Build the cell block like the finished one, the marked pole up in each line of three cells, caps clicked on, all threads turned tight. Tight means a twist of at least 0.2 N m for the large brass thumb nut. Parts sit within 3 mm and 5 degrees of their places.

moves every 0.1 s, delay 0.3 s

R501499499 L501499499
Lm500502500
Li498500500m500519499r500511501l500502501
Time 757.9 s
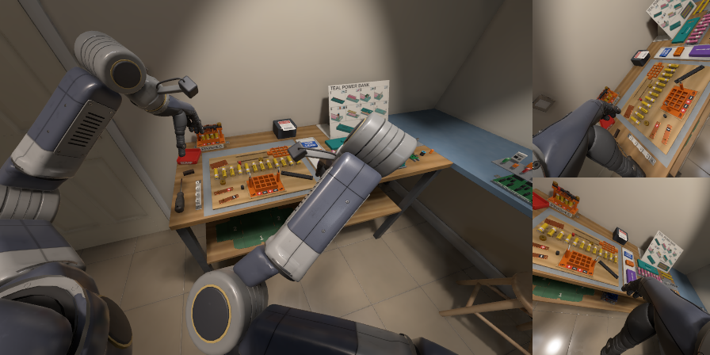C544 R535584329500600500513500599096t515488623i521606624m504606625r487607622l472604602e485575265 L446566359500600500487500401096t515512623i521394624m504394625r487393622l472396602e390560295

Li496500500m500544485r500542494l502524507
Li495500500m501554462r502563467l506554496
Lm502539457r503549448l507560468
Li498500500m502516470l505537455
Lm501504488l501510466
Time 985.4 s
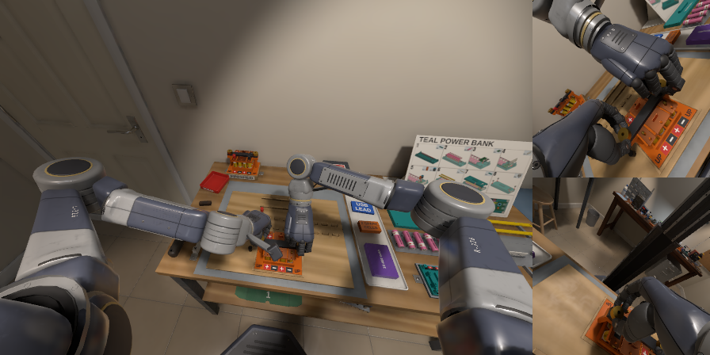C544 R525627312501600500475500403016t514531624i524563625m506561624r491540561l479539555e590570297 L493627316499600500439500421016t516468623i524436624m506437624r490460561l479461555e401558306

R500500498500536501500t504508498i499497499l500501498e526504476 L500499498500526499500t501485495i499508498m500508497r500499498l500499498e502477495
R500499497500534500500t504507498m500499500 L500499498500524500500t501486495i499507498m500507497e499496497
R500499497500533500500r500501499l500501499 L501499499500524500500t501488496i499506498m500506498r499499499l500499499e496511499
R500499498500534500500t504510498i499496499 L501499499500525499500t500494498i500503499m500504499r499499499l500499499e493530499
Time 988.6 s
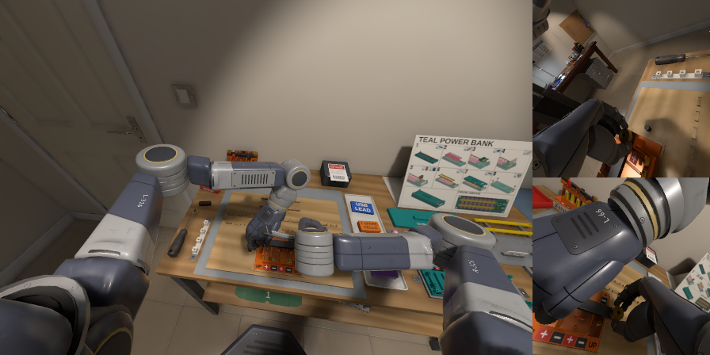C544 R524627312500600501533499595020t514529624i524565626m506563625r490542559l478541553e593584292 L493627316500600499571500570021t516472624i524436625m506437625r490457556l478458551e442563322

R501492499500462500500m500503501r500498503l500500502e542487467 L499492499501462500500m500498500r500501501l500501501
R500495499500452500500r500498503e548482456 L500495499500453500500t499501500i500499500m500498500r500501502e467505494
R500497498500450500500r500498503e543477454 L500497499500450500500i500499500m500498500r500502506l501502505e462506492
R500498498500452500500r500500502l501500502 L499499499500453500500t499501500i500499500r500501504l501501504
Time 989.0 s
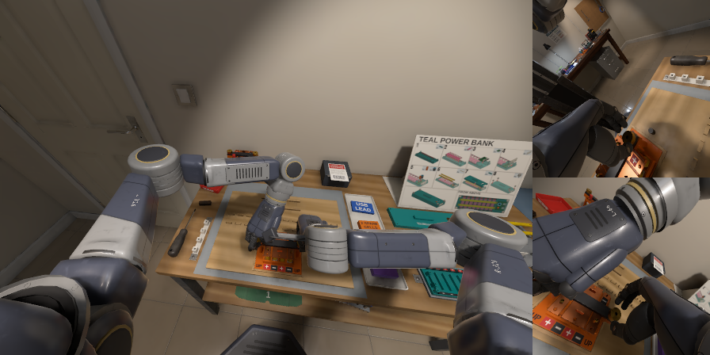C544 R525623312500600500499500600028t514525624i524569626m506567625r490541560l478540554e603577285 L493623316500600500543500590026t516474624i524433625m506434625r490457556l478459551e436563322

R499499499500456501500r500500502e519453477 L498499499500456500500e462507486
R499500500500463501500r500500502e506437493 L498499499500462500500r500502503l500500502
R500499501500469501500r500500502l500500502e499453499 L499500499500469499500i500499500r500502503
R500499501500471501500 L500500499500471499500r500501503l500500502
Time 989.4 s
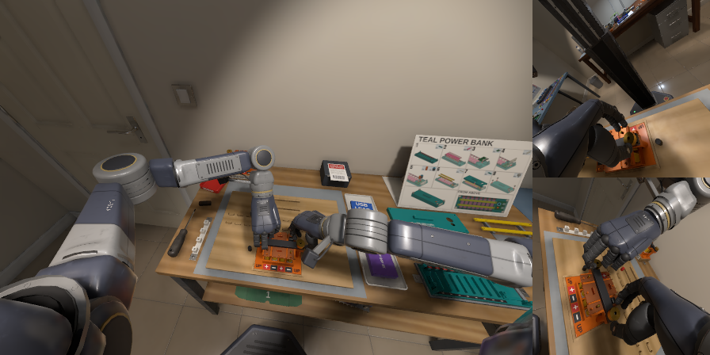C544 R524623312501600499432501573029t514525624i524569626m506568626r490539563l478540556e617562271 L493623316500600500472500596028t515475624i524432625m506432625r490459561l479460555e419566317

R501499500500469501500r500501501 L500500500500470500500l500500502e474497485
R500500499500465501500r500501501l500499501 L500500499500466500500r500499501
R500500499500462500500 L499499499500463500500r500499501l501500502
R499499498500461500500e487524520 L499499499500461500500r500499501e474488480
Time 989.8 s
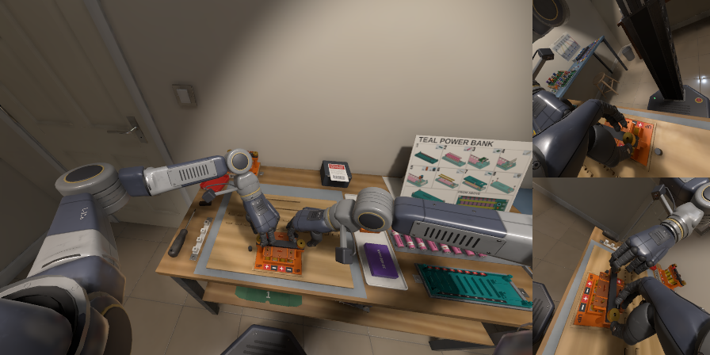C544 R525623312501600500406501534029t514525624i524569626m506568626r490540565l478540558e617554271 L494623316500600500430500572029t515475624i524431625m506432625r490461564l478461558e407566310

R499499498500459500500 L499500499500460500500
R499500499501458500500l501500501e477510529 L500499499501460500500e485471486
R500500499500462500500 L500499499501462500500e495461492
R500499499500468500500 L500499499500467499500e501468496
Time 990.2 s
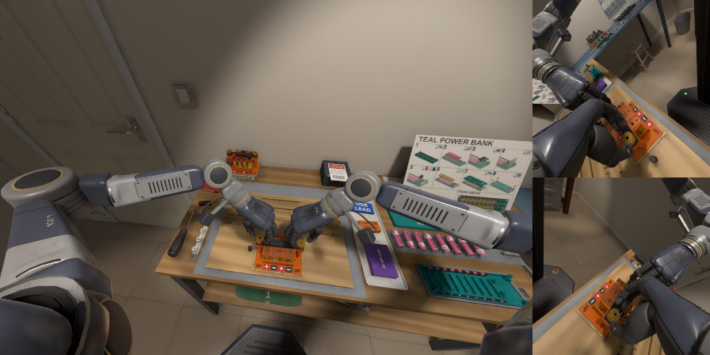C544 R525622312500600500403500475029t514525624i524569626m506568626r490540566l478539559e612565278 L493623316499600500402499520029t515475624i524431625m506432625r490460566l479461560e396561302

R500500499500470500500 L501500498499470499500e498496498
R500500499501470499500 L501500498500470500500e497519501
R500500499501469499500 L500499499500468500500
R500500500500466500500 L500499500500465500500
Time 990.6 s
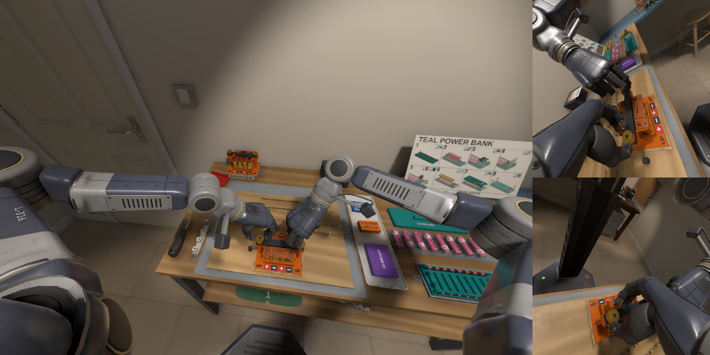C544 R525623312500600500433500426029t514525624i524569626m506568626r490540566l479539560e602566289 L493623316499600500407499464029t515475624i524431625m506432625r490460566l479461560e394550299

R500500499500464500500e471495520 L501499500501463500500
R500500499500458499500e467489520 L501499500501457500500
R501499499500452499500e461471520 L501499500500451500500
R500501499500453500500e464467516 L501501500501452500500
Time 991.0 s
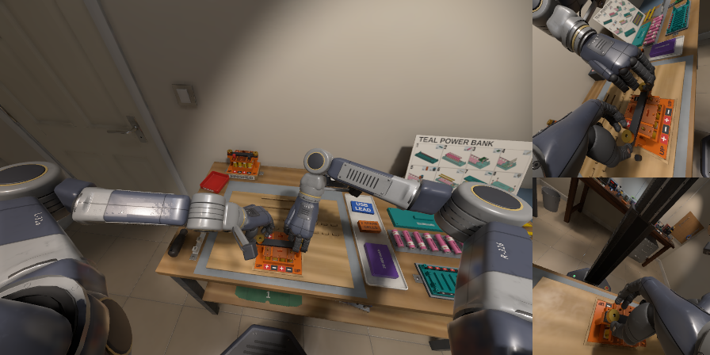C544 R525622312499600500474500404029t514525624i524569626m506568626r490540566l479539560e591565298 L493623316500600500433500426029t515475624i524431625m506432625r490460566l479461560e398561304

R500503499500458500500e469474511 L500504499501457501500e556520525
R500505499500472500500e479484506 L501505498500471501500e538506516
R500507499500489500500e491496502 L501508498e516495507
R500507499e498502501 L500508499500498501500e505496502
